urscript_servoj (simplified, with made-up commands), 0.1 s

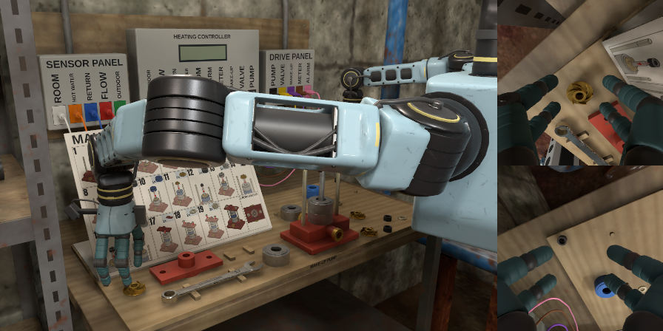R joints 114 63 -122 77 -77 82 46, 517 -444 127, 1 0 -100, -81 59 -1, 53, tips 19 -35 117, 19 35 118, -19 35 118, -19 -35 118. L joints 107 53 -126 79 -75 71 -31, 533 365 58, 0 0 -100, 62 -78 0, 49, tips 19 33 131, 19 -32 131, -19 -32 131, -19 32 131. Torso joints 647. Base. Camera -110 757 464, 63 -73 -28, -76 -65 0
right: servoj([1.9901, 1.0956, -2.1288, 1.3362, -1.3472, 1.4329, 0.8041])
right: rq_move(133)
right: set_thumb([0.019, -0.035, 0.117])
right: set_index([0.019, 0.035, 0.118])
right: set_middle([-0.019, 0.035, 0.118])
right: set_ring([-0.019, -0.035, 0.118])
left: servoj([1.8657, 0.9252, -2.1928, 1.3818, -1.3133, 1.2335, -0.5427])
left: rq_move(144)
left: set_thumb([0.019, 0.033, 0.131])
left: set_index([0.019, -0.032, 0.131])
left: set_middle([-0.019, -0.032, 0.131])
left: set_ring([-0.019, 0.032, 0.131])
set_torso([0.647])
set_base([0.000, 0.000, 0.0000])

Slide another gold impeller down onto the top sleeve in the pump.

right: servoj([1.9892, 1.0923, -2.1280, 1.3333, -1.3458, 1.4332, 0.8043])
right: rq_move(132)
right: set_thumb([0.019, -0.035, 0.118])
right: set_middle([-0.019, 0.036, 0.117])
right: set_ring([-0.019, -0.035, 0.117])
left: servoj([1.8163, 0.9119, -2.1953, 1.3599, -1.3201, 1.1877, -0.5478])
set_base([0.000, 0.000, -0.0001])
